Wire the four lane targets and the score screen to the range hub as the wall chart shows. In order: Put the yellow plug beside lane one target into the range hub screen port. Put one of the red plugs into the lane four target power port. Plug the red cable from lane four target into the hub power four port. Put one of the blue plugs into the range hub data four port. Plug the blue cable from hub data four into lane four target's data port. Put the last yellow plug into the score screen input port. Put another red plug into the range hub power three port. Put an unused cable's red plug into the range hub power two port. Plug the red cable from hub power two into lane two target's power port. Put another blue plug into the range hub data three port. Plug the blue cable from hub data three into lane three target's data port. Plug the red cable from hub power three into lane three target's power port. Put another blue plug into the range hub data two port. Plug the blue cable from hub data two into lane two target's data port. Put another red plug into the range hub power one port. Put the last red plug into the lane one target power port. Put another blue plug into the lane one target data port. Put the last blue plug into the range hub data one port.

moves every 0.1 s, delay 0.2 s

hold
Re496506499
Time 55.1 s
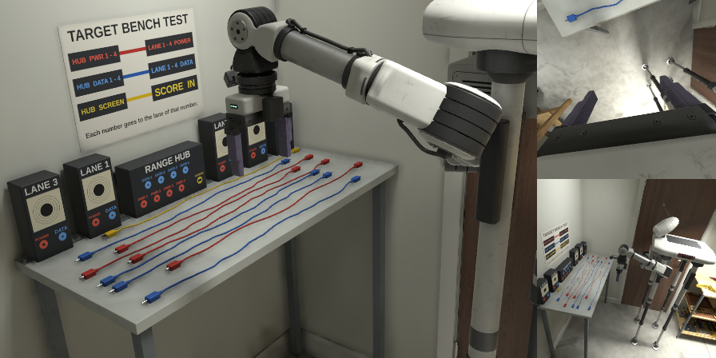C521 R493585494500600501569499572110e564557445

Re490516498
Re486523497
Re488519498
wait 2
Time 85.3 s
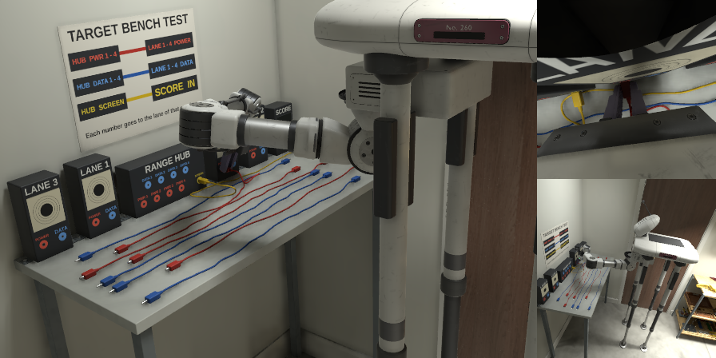C521 R461642655466590528564500577015e460580551

hold
R500500501
hold
hold
hold
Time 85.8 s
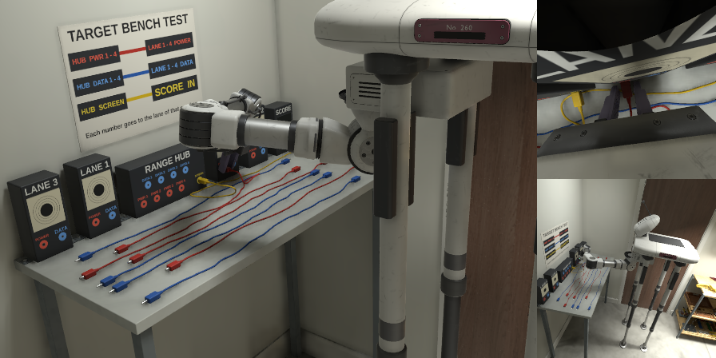C521 R461642655466589529564500577025e460580550

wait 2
R502491493500498500500
R505483484500494500500
R506478469500488500500
R506481457500482500500e499483476
R499486451500479499500e499484471
R491489451500479500500e500486470
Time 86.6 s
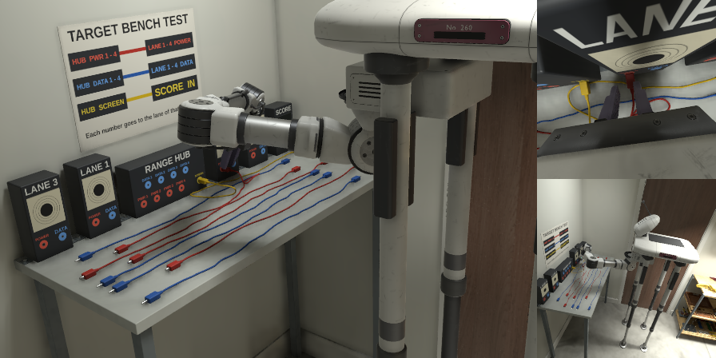C521 R463637650463589526558500582025e460577547

R481493452500479500500e500492467
R473497452499479500500e500495464
R466500452499478499500e501498464
R464501453500479499500e503498466
R464501453500479500500e504499465
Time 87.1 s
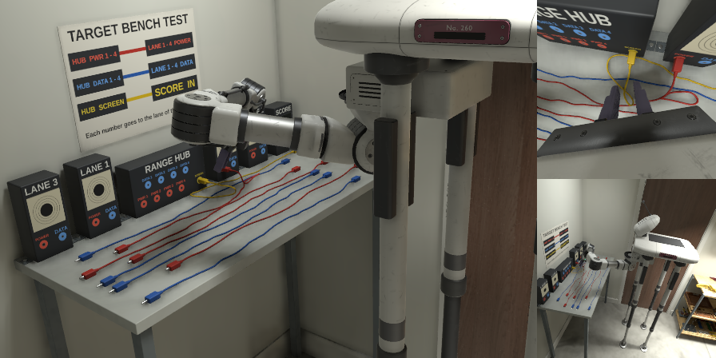C521 R458632625457589512526500597025e461572531

R463501453500479500500e505499467
R463501453499479500500e505501469
R463501454499479500500e506500471
R464501454500479500500e507500473
R464501453500479500500e508499474
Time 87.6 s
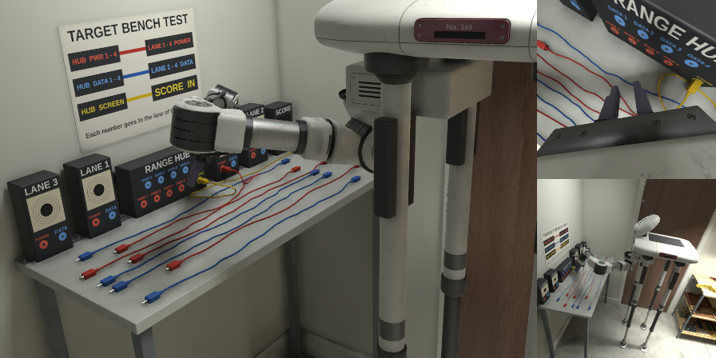C521 R440632601456590495489500599025e463571513

R464501453500479500500e507502477
R465502454500479500500e507502479
R467506455500479500500e506504482
R468510455499479500500e505504485
R471515456499480500500
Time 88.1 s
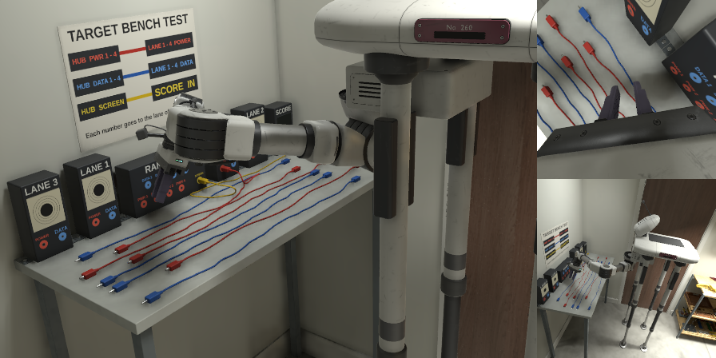C521 R423633577461590480454500589025e467572501

R474517459500481500500
R479518465500484501500
R484516473500487501500e501507495
R490512482500491500500e501505496
R494508488500495500500e500502499
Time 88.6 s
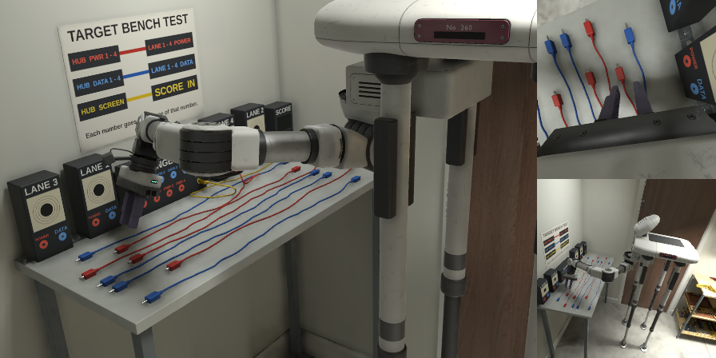C521 R410640556470590468428500569025e469577494

R497504494500498500500e500503499
hold
hold
hold
hold
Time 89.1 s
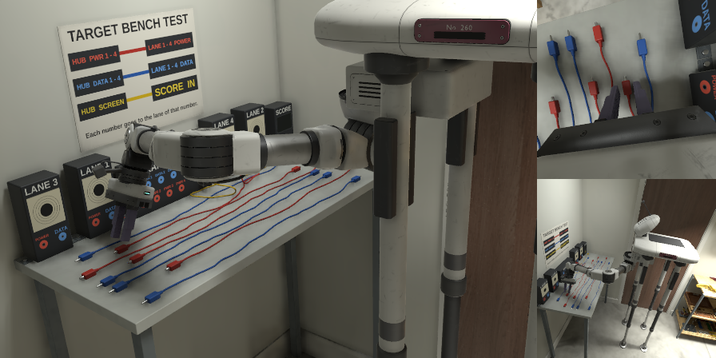C521 R407644550473590466422500562025e469578493

R500507500500501500500
R500514499500502500500
R500518499500502500500
R500514500500501500475
R500508501
R500504500
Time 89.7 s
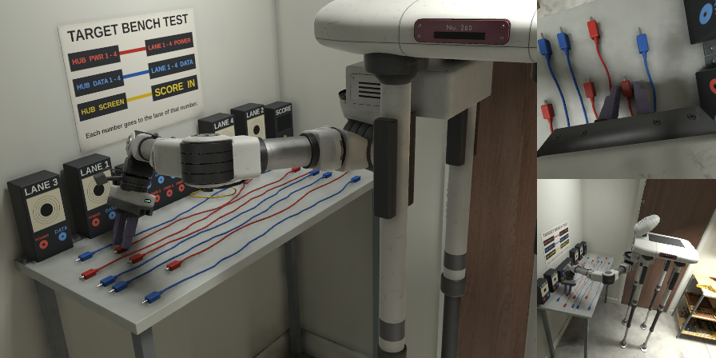C521 R407649550472590466423500564025e469581493

hold
hold
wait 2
R501490503500503500500
R503480506500507500500e503485498
R506471513500512501500
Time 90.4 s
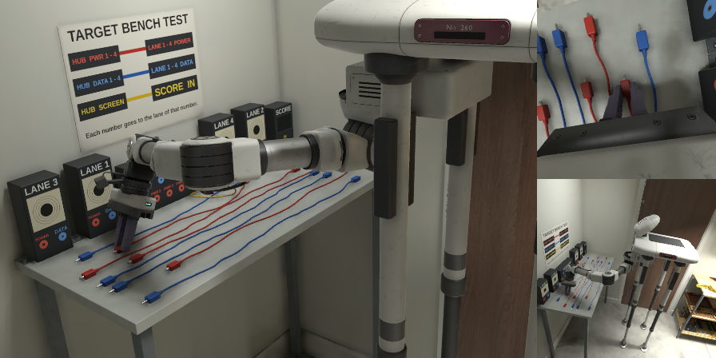C521 R407650550472590466423500564015e469582493

R509470519500517500500
R512474524500520500500
R514478525500520500500
R518485527500520500500e502490500
R521490529500521500500e501492502
